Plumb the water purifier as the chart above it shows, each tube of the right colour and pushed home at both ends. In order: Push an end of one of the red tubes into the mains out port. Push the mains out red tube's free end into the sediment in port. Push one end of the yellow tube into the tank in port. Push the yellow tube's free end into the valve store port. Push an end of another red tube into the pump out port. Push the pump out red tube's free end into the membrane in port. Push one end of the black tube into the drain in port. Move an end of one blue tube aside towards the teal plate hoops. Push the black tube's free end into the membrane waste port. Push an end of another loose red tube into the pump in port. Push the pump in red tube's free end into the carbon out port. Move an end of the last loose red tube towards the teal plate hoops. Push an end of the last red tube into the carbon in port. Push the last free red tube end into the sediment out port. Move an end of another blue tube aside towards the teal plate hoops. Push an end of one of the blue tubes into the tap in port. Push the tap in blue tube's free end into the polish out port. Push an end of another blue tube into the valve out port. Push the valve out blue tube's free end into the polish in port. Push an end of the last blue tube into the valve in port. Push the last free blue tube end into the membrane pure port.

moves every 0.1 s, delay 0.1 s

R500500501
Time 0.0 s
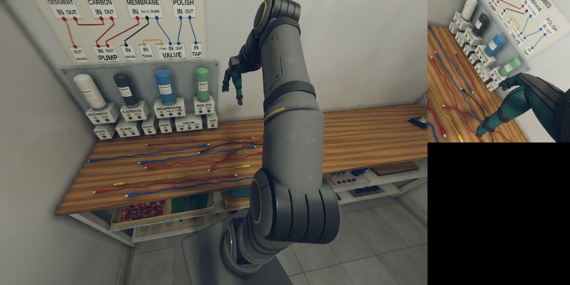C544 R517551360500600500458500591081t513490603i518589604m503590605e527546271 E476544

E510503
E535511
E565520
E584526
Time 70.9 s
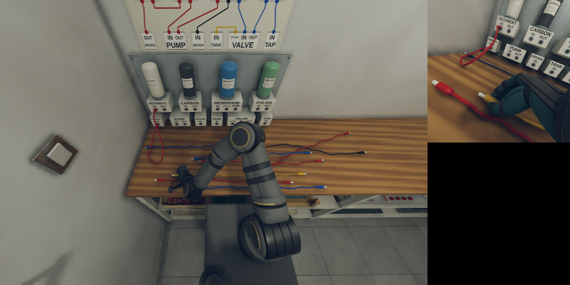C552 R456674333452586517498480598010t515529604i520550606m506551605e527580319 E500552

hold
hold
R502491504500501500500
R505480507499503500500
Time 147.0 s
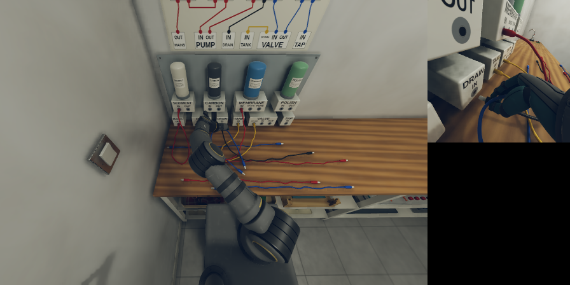C552 R515661405499585552600500503008t512529604i521547605m505551606e498591307 E500552

Rt502517494i498492497m500490496
hold
hold
hold
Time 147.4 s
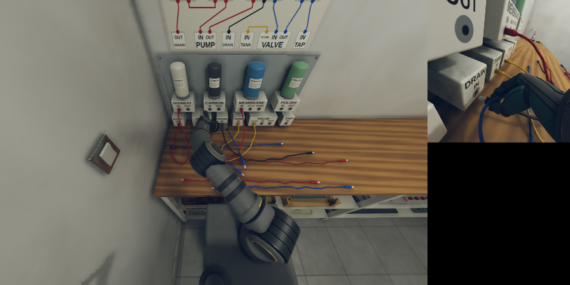C552 R515661406498585552600500504008t512529605i520547605m506551606e498591307 E500552

hold
R502499500
hold
hold
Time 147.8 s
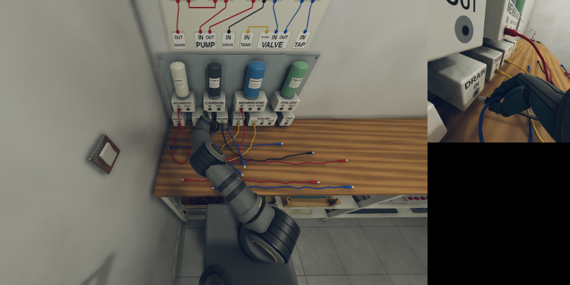C552 R515661406498585552600500504008t512529605i520547605m506551606e498591307 E500552

hold
R501499502500503500500
R502499504500506500500
R502500505500508500500
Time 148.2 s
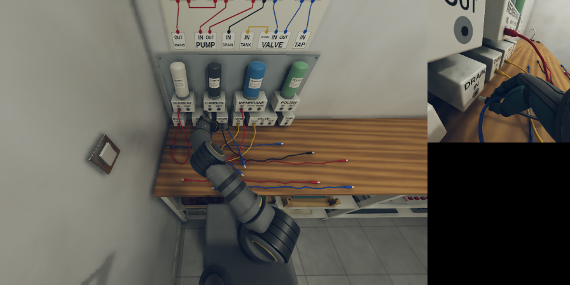C552 R515661406499585552600500503008t512529605i520547605m506551606e498591307 E500552

R502500505500507500500
R501500505
R501500506
R501500505
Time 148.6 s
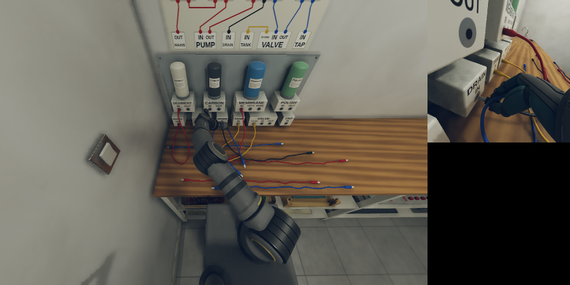C552 R516661408504585552600499494008t512529605i520547605m506551606e500595310 E500552

R502500505
R501499503
hold
Rt503518493i498492497m499489495
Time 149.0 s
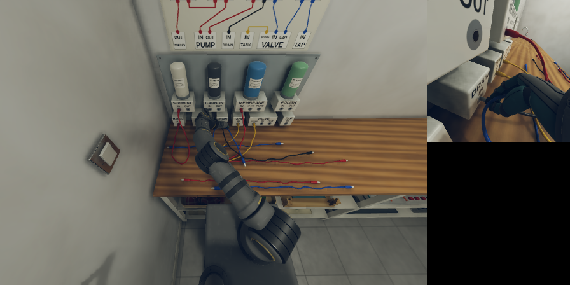C552 R516661410504585552600499494008t511529605i520547605m506551606e501597312 E500552

Rt503520492i498491496m499488494
Rt504522491i498490496m498487494
Rt504523491
Rt504526488i497488495m498485493
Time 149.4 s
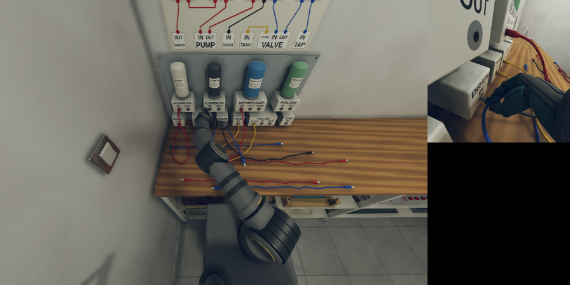C552 R516661410504585552600499494008t511529605i520546605m506551606e501597312 E500552

R501500503t504521492i497491497m500488495
R501500505
R500501506t504523491i497490496m501487494
R500501506t505526489i498488495m500485493
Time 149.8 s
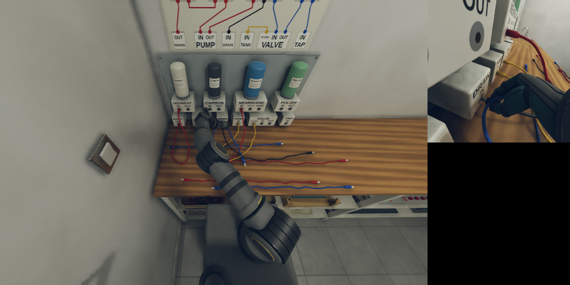C552 R516661410504585552600499494008t510529605i520547605m505551606e502597312 E500552

R500502507t506528487i498487494m499484492
R499502507501500501500t507529487i497487494m498483492
hold
Rt508529487
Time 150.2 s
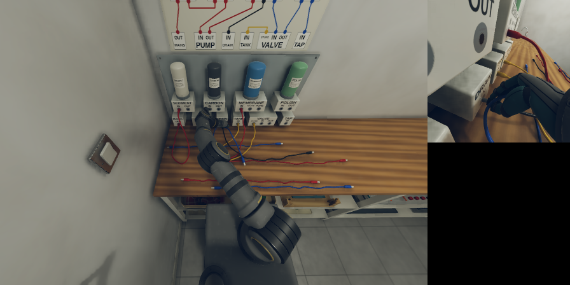C552 R516661412504585552600499494006t508530604i521545605m504551606e503599314 E500552

R500502504500500500500
hold
hold
R500503505t510533483i498485493m504482490
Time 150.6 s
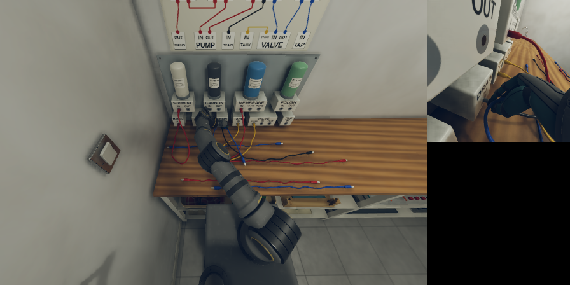C552 R515661412504585553600500493007t506529604i518546605m500551606e503599314 E500552

R499503506t511535481i498483492m504480489
R499504507t511536480
R501505507i493487493m499478488
Ri494485493
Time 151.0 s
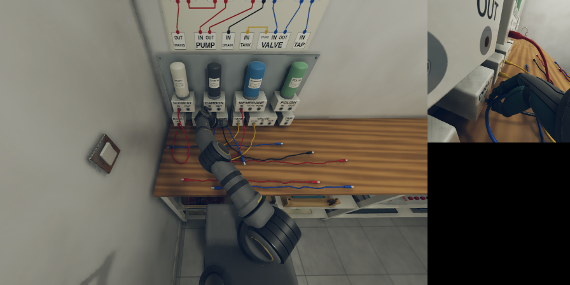C552 R515661413504585553600500493004t507532603i522544605m505553607e503600315 E500552

hold
hold
R500503502t510531484i496487493m498479489
R500500499t508517493i498496497m499489494
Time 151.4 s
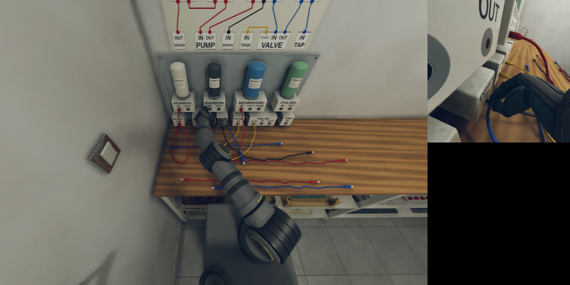C552 R515661414504585553600500493004t506532603i521544605m506552607e504600316 E500552

R500501494499498500500t507498500i499507500m499500498
R500503489499497500500t506491501i500511500m499503498
R501504485500496500500t506490501i500512501m499503498
R501504484500496501500t504491501i500510501
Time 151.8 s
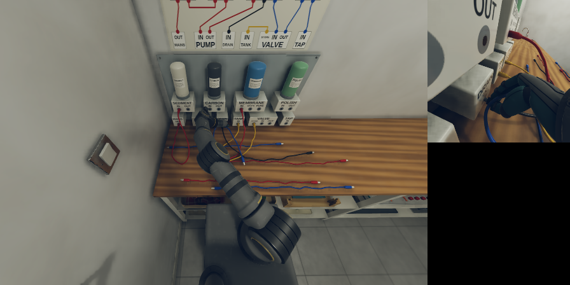C552 R515661411503585553600499495010t511529604i520549605m506554606e502597312 E500552

R501504484500496500500t503493500i500503500
R502504485500496500500m500501500
Ri500498500m500501500
R501500496t499503500i500499500
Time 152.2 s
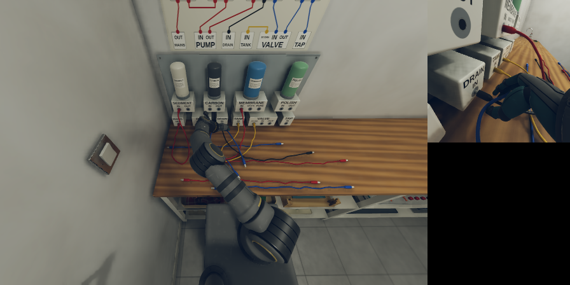C552 R515663405500585553600500501025t514520604i520557605m505557605e497592307 E500552

Rt500516497i499494499m500494498
Rt501529490i498488496m499487495
Rt503533485i498484494m499484493
Rt502518492i499490497m500490497
